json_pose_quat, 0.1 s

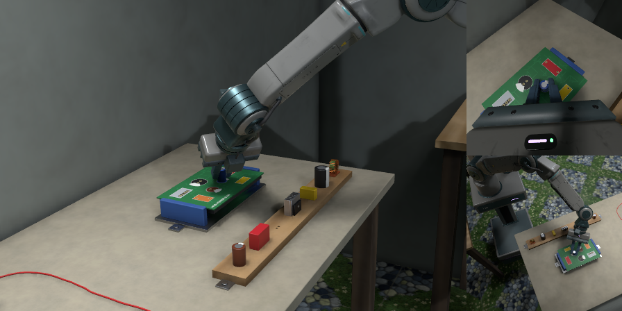R 651 354 61, 53 -40 -75, -61 -79 -1, 17. Camera -1 1240 490, 54 -77 -34, -83 -56 -4
{"arm": {"position": [0.651, 0.354, 0.061], "rotation": [0.111, 0.885, -0.301, 0.338], "gripper": 0.017}}

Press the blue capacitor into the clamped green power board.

{"arm": {"position": [0.651, 0.354, 0.059], "rotation": [0.111, 0.886, -0.301, 0.335], "gripper": 0.000}}
